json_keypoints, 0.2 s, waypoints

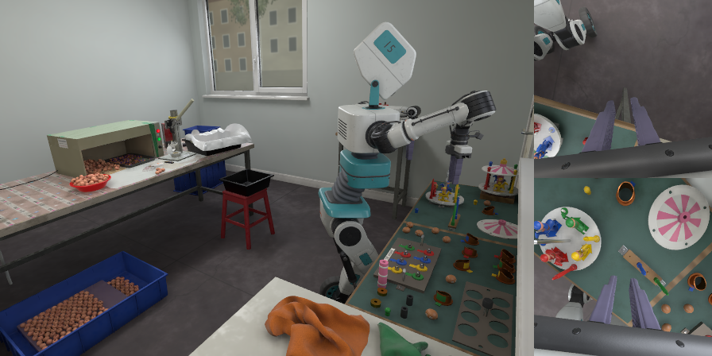R 403 -124 932, 0 0 -100, -6 -100 0, 23. L 400 339 912, -1 0 -100, 17 99 -1, 29. Base. Camera -402 -1484 1448, -1 95 -33, 100 0 -4
{"right": {"points": [402.8, -124.5, 1052.0, 404.2, -102.5, 932.1, 401.8, -145.5, 931.9]}, "left": {"points": [400.5, 339.1, 1031.8, 404.0, 362.5, 911.7, 395.7, 314.7, 912.0]}, "base": [0.0, 0.0, 0.000]}

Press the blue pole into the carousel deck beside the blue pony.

{"right": {"points": [407.4, -160.8, 1036.3, 414.1, -140.9, 916.2, 400.4, -181.7, 916.4]}, "left": {"points": [399.6, 338.1, 1032.0, 404.0, 362.0, 912.0, 395.3, 314.2, 912.0]}, "base": [0.1, 0.0, 0.000]}
